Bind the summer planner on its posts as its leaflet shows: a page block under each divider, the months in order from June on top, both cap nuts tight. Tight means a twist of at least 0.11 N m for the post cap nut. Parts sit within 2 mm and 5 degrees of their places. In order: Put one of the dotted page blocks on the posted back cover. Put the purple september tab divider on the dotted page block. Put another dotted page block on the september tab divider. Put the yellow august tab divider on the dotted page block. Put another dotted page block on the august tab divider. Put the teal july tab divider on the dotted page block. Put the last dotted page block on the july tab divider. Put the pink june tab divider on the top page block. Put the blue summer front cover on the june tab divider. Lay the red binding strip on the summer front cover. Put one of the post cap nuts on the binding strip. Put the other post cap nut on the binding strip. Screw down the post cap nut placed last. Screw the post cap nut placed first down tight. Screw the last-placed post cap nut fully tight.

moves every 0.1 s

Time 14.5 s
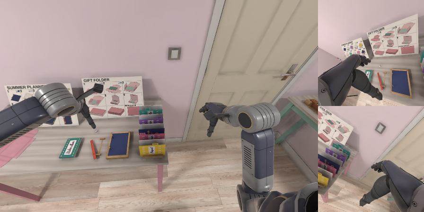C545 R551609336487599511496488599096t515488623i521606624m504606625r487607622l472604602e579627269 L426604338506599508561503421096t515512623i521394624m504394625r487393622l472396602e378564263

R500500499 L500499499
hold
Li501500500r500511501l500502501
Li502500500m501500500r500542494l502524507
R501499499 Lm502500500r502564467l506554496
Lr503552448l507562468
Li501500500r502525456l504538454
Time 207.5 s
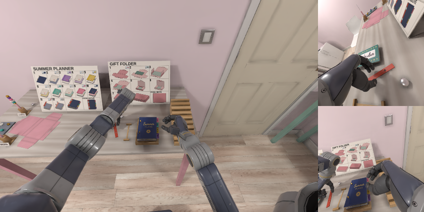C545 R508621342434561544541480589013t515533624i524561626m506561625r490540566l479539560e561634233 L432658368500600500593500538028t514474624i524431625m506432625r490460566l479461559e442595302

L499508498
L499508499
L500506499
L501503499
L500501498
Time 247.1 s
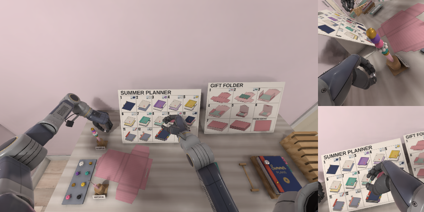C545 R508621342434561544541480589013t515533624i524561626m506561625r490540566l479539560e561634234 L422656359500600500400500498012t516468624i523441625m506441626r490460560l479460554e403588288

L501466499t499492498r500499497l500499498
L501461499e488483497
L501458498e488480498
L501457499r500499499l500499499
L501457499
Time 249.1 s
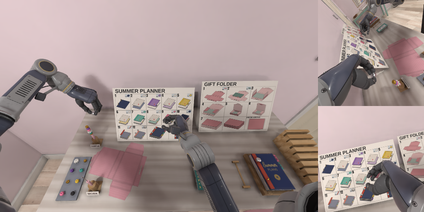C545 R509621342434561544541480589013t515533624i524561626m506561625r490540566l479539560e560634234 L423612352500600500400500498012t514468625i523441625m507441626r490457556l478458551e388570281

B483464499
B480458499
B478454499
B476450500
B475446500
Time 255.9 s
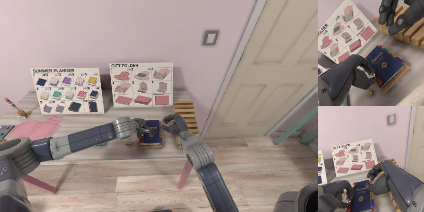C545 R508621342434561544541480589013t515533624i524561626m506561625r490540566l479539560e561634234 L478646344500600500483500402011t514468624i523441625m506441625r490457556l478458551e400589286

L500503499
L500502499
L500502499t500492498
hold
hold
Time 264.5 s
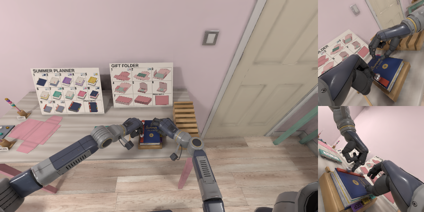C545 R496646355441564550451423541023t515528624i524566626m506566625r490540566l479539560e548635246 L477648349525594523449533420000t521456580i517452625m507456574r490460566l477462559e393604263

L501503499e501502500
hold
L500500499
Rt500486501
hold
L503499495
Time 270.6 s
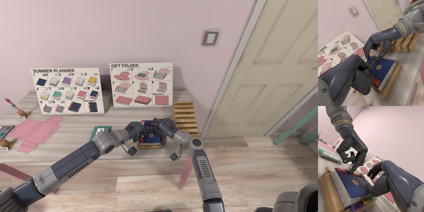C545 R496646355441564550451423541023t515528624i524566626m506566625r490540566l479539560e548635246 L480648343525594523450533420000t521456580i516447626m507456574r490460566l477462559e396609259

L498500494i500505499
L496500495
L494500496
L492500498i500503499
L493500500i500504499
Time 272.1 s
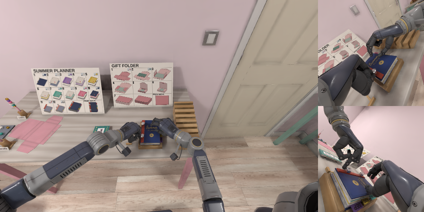C545 R496646356441564550451423541024t515527624i524566626m506566625r490540566l479539560e548635246 L475649343525594522450533420000t521457581i518458622m507456574r490460566l477462559e392605258

L498499508i499497501
Rt500488502 L500499507
L502499506i499496502
L504499505
L506499503i499496501e503500507
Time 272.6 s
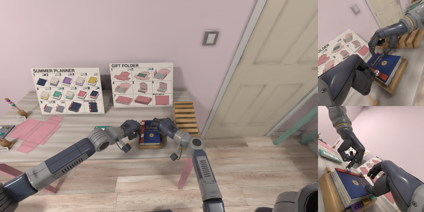C545 R496646355441564550451423541024t515528624i524566626m506566625r490540566l479539560e548635246 L475648347525594523450533420000t521456580i518458622m507456574r490460566l477462559e392603260

L508500501i498493502e504502505
L510500500i498491503
Rt500488501 L511499498i498491503
L511499495i498492502
L509500494i498495501
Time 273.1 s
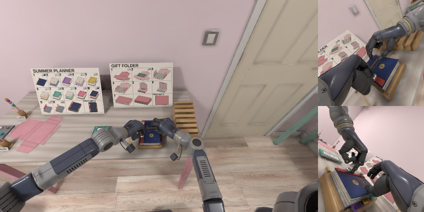C545 R496646355441564550451423541024t515528624i524566626m506566625r490540566l479539560e548635246 L479648346525594523450533420000t521456580i516446626m507456574r490460566l477462559e394606261

L506500494i499499500
L504499494i501505499
L503500493
L501500493
L499500494
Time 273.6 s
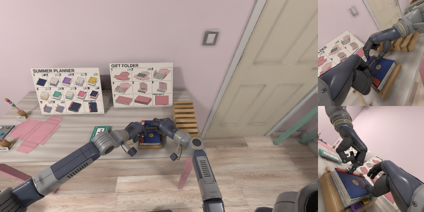C545 R496646355441564550451423541024t515528624i524566626m506566625r490540566l479539560e548635246 L480648343525594523450533420000t521456580i516446626m507456574r490460566l477462559e395609259

L497500495i500504499
L495500496i500505499
L493499497i501506498
Rt499488502 L491500500i501508498
L489500503i501508498
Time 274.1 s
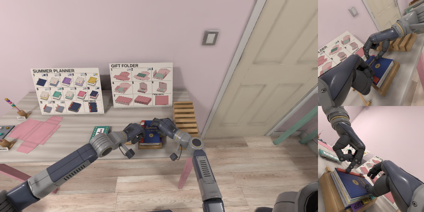C545 R495646355441563550451423541023t515528624i524566626m506566625r490540566l479539560e548635246 L479648341526594522449533421000t521456580i517448626m507456574r490460566l477462559e393608257

L487500505i500507498
L485500508i501509497
L483500510i501509497
L482500512
Rt499487502 L490500511i500502499
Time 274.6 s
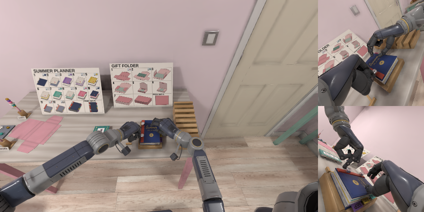C545 R496646356441564550451423541024t514528624i524566626m506566625r490540566l479539560e548635246 L474648344525594523449533420000t521456580i518459622m507456574r490460566l477462559e391604259

Rt500487501 L499500508i500501500
L503500506i499498501
L504499504i499494502
L505499502i499493502
L507499501i499494502
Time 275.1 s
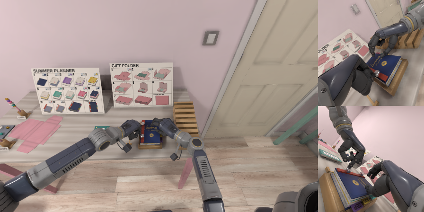C545 R496646355441564550451423541024t515527624i524566626m506566625r490540566l479539560e548635246 L475649347525594523450533420000t521457580i518456623m507456574r490460566l477462559e392603261

Rt500488502 L509499500i499494502
L511500498i499496501
L511499495i499496501
L510499493i499497501
L509500491i500499500
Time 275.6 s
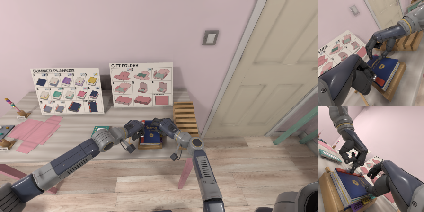C545 R496646355441564550451423541024t515528624i524566626m506566625r490540566l479539560e548635245 L479648346525594523450533420000t521456580i516448626m507456574r490460566l477462559e394606261

L507500491
L503500492i500501500
L500500493i500502500
L499500494i500503499
L498500495
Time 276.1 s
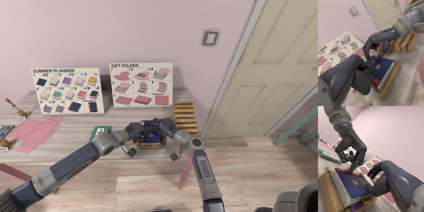C545 R496646355441564550451423541024t515528624i524566626m506566625r490540566l479539560e548635246 L480648342526594523450533420000t521456580i516447626m507456574r490460566l477462559e395609258

L495500496i501506498
L492500498i501504499
L491499500i500502499
L489500503i500502499
L487500506i500503499
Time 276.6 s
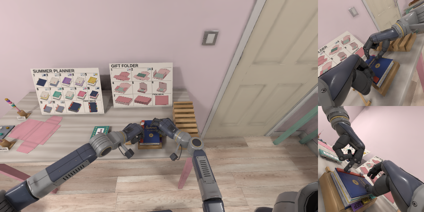C545 R495646356441563550451423541023t515528624i524566626m506566625r490540566l479539560e548635246 L478648341526594522449533421000t521456580i518455623m507456574r490460566l477462559e393607257

L485500508
L488501509
L494500508
L498500508
L500500507i499496502
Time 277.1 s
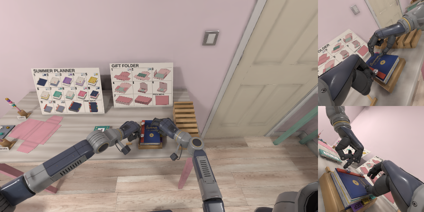C545 R496646356441564550451423541024t515528624i524566626m506566625r490540566l479539560e548635246 L474648345525594522449533420000t521456580i518459622m507456574r490460566l477462559e391603259

L502500507i498492503
L504500506i499495502
Rt500487501 L506499503i499495502
L507499501i499496501
L507499500i499495502
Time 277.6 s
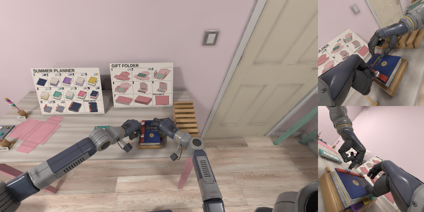C545 R496646355441564550451423541024t515527624i524566626m506566625r490540566l479539560e549635246 L476649347525594523450533420000t521456580i518454624m507456574r490460566l477462559e393604261

Rt500488501 L506499499
Li499494502
hold
Li499498501
Rt500488502 L502500499i500503499e500499502
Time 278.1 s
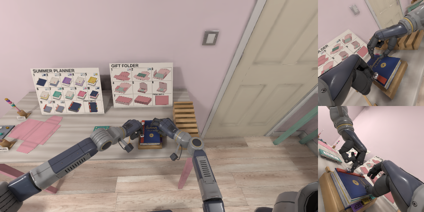C545 R496646355441564550451423541024t515527624i524566626m506566625r490540566l479539560e548635246 L477648347525594523450533420000t521456580i516448626m507456574r490460566l477462559e393605261

L505500498i501504499e502501502
L507499496i501504499
Rt500489502 L508499494i501504499
L508500492
L506500492i501506498
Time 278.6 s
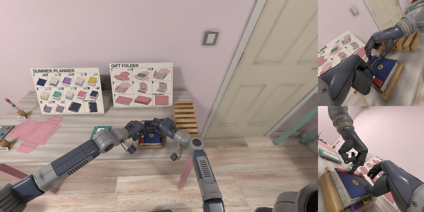C545 R496646355441564550451423541024t515528624i524566626m506566625r490540566l479539560e548635246 L480648345525594523450533420000t521456580i517448626m507456574r490460566l477462559e395607261

L503500492i501507498
L500500492
L498500494i500506498
L496500495
L494499497i500504499
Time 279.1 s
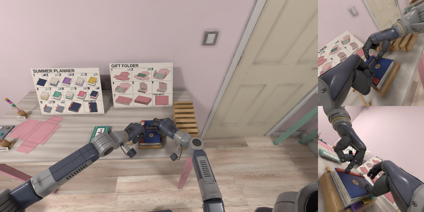C545 R496646355441564550451423541023t515528624i524566626m506566625r490540566l479539560e548635246 L480649342526594523450533420000t521456580i518454624m507456574r490460566l477462559e395608258

L493499498
Rt499488501 L493500500i500501500
Li500501500
Li500501500
Li499500500
Rt499487502
L497499500i500499500
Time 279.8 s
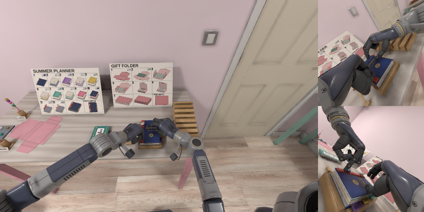C545 R495646355441563550451423541023t515528624i524566626m506566625r490540566l479539560e548635246 L479649341526594522449533420000t521456580i518454624m507456574r490460566l477462559e393607257

L500499496i499499500
L502495495i499499500
L503490497i500499501
L502486499
L501483499i500498501
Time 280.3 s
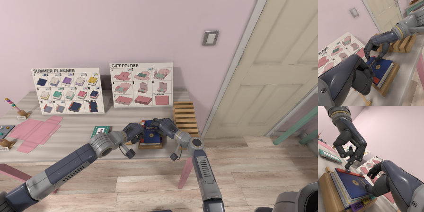C545 R496646355441564550451423541024t515528624i524566626m506566625r490540566l479539560e548635246 L480645340525594523450533420000t521456580i518454624m507456574r490460566l477462559e394608256

L499486507
L498494522
L496501532
L496502535e501481530
L496503531
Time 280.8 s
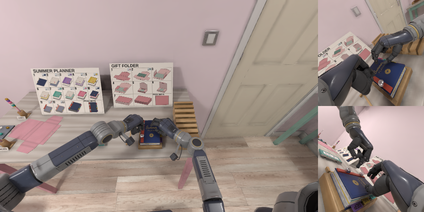C545 R496646355441564550451423541024t515528624i524566626m506566625r490540566l479539560e548635246 L478642352525594522449532420000t521456580i518452624m507456574r490460566l477462559e393601268

L497506524
L498510514
L499512505
L500511500
L500508499
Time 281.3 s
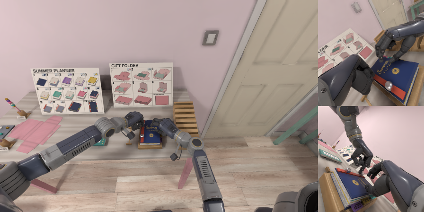C545 R496646355441564550451423541024t515528624i524566626m506566625r490540566l479539560e548635246 L477647359526594523450533420000t521456580i518452624m507456574r490460566l477462559e395599272

L500505499
hold
hold
hold
L498499504
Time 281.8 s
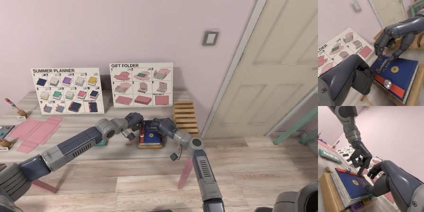C545 R496646355441564550451423541024t515528624i524566626m506566625r490540566l479539560e548635246 L477649359525594523450533420000t521456580i518452624m507456574r490460566l477462559e395600272

L495499509
L494499509
Rt500488501 L495498507i499497501
L495499507i499495502
L497499508i498493503
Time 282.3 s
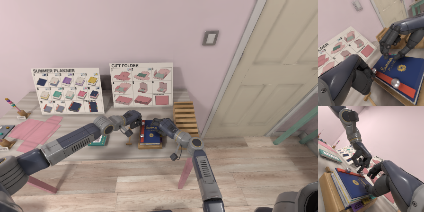C545 R496646355441564550451423541024t515528624i524566626m506566625r490540566l479539560e548635246 L473648364525594523450533420000t521456580i518458622m507456574r490460566l477462559e394595275

L499499508i498491503
L502499506
L504499504i499494502
L506499503
L508499502i498494502
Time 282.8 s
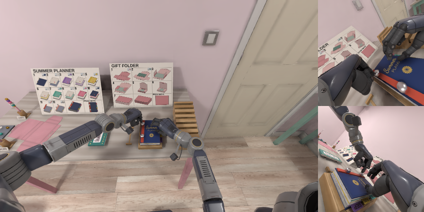C545 R496646355441564550451423541024t515528624i524566626m506566625r490540566l479539560e548635246 L474648366525594523450533420000t521456580i517449625m507456574r490460566l477462559e396593278

L509500500
L508500498
L508499496
L508499495i500501500
L507499494
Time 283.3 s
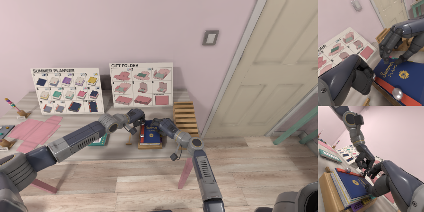C545 R496646355441564550451423541024t515528624i524566626m506566625r490540566l479539560e548635245 L478648365525594523450533420000t521456580i516446626m507456574r490460566l477462559e398596278

L506500493
L503500493500499500500
L502500493i500503499
L500499493i500504499
L498499494i500505499
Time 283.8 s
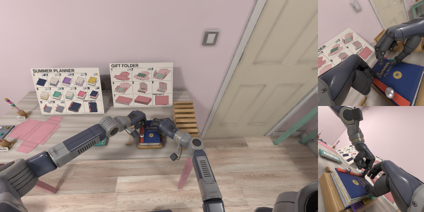C545 R496646355441564550451423541024t515528624i524566626m506566625r490540566l479539560e548635246 L479648362526594523450533420000t521456580i516447626m507456574r490460566l477462559e398600275

Rt500489502 L496500495i500505499e495495499
L494500497i501506498e494493500
L492500499i501507498e495494499
L490500501i501506498e496494500
Rt499488502 L489500504e495492501
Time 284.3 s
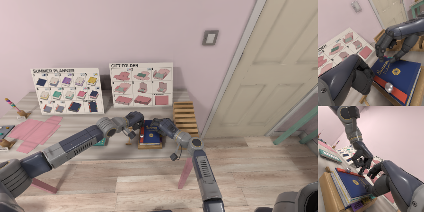C545 R496646355441563550451423541023t515528624i524566626m506566625r490540566l479539560e548635246 L477648361526594523450533420000t521456580i518457623m507456574r490460566l477462559e395598274

L489500506e496491503
L492499507i499500500e497491504
Rt500488502 L495499507i500499500
L497499507i499496502
L499499507i499495502
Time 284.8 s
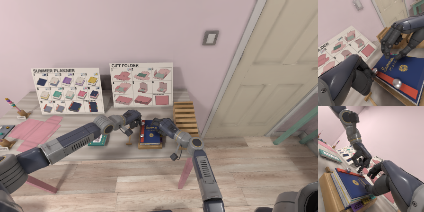C545 R496646355441564550451423541023t515528625i524566626m506566625r490540566l479539560e548635246 L473648364525594523450533420000t521457581i518457623m507456574r490460566l477462559e394594276

Rt500487501 L501499507i499494502
L504499505
L506500504i499497501
L507499502i499495502
L509499500i499497501
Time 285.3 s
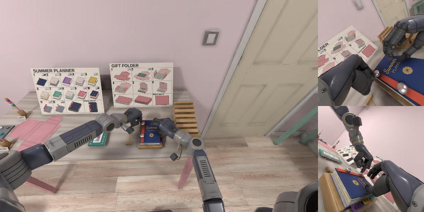C545 R496646355441564550451423541024t515528624i524566626m506566625r490540566l479539560e548635246 L474648367525594523450533420000t521456580i518454624m507456574r490460566l477462559e396593279

L511499498i499496501
L512500496i499496501
L512500493i500499500
L509499492
L507499492
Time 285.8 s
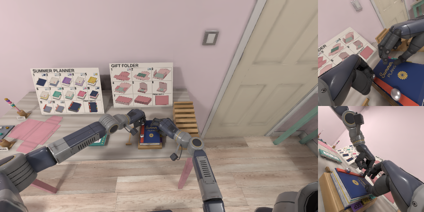C545 R496646355441564550451423541024t515528624i524566626m506566625r490540566l479539560e548635245 L479648365525594523450533420000t521456580i516446626m507456574r490460566l477462559e398597278

L505499492i501505499
L503500492i501506499
Rt499487501 L500500493i501506498
L498500494i500503499
L496500495i500503499
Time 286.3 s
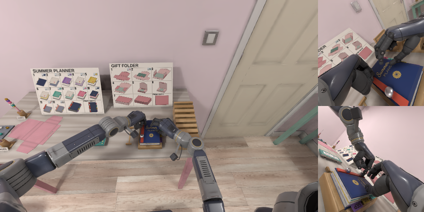C545 R496646355441564550451423541024t515528624i524566626m506566625r490540566l479539560e548635246 L479648361526594523450533420000t521456580i517449626m507456574r490460566l477462559e397599275

L494500497i500504499
L492500499i500504499
L490500501i500504498
L488499504i501506498
L485499507
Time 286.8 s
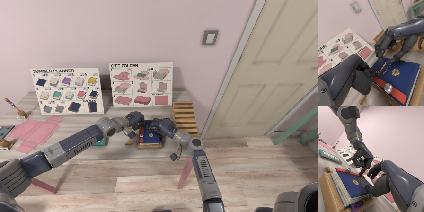C545 R495646355441563550451423541024t515528624i524566626m506566625r490540566l479539560e547635246 L477648361526594522449533420000t521456580i518456623m507456574r490460566l477462559e395598275

L484500509
L490500509
L497499507i499496501
L500499506i499496501e500491508
L501499506i499494502e501492508
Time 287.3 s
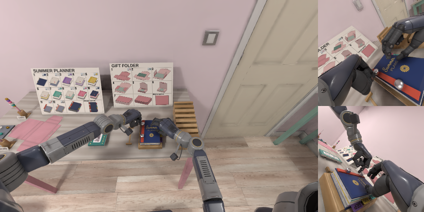C545 R496646355441564550451423541024t515527624i524566626m506566625r490540566l479539560e548635246 L473648365525594523450533420000t521456580i518457622m507456574r490460566l477462559e394593277

Rt500489502 L503500505i499494502
L505500504i499494502
L507500502i499494502
L508500500i498493502
Li500499500
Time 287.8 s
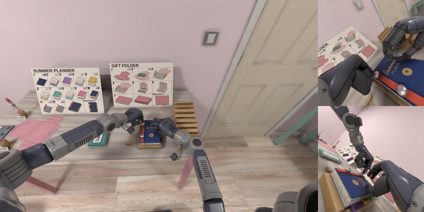C545 R496646355441564550451423541024t515527624i524566626m506566625r490540566l479539560e548635246 L475648367525594523450533420000t521456580i517449625m507456574r490460566l477462559e396593279

Li500504499
Li501506498
Li501507498
L503500498i501507497
Rt500489501 L506500497i501508497
L508500495i501505498
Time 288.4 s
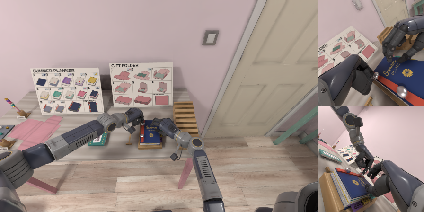C545 R496646355441564550451423541024t515528624i524566626m506566625r490540566l479539560e548635245 L476648367525594523451533420000t521456580i517452624m507456574r490460566l477462559e397594279

L509500493i501505498
Rt499489502 L509500491i501507497
L507500490
L504500491i503515494
L501499492i503515494
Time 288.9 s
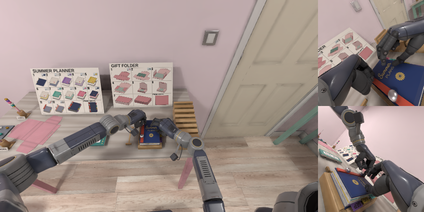C545 R496646355441564550451423541023t516528624i524566626m506566625r490540566l479539560e548635245 L480648364526594523450533420000t521456580i518452624m507456574r490460566l477462559e398598277

L498500493i501510496
L497500494i499501500
L497500495i498493504
L495500497i499493503
L494500499
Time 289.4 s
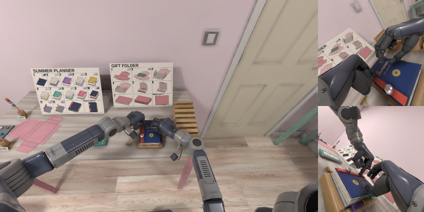C545 R496646355441564550451423541024t515528624i524566626m506566625r490540566l479539560e548635246 L478648361526594523450533420000t521456580i518456623m507456574r490460566l477462559e396599275

L492499502i500498501
L490499503i499498501
L489499505i499495502
Rt499488501 L491500507i499495502
L495500507i498493502
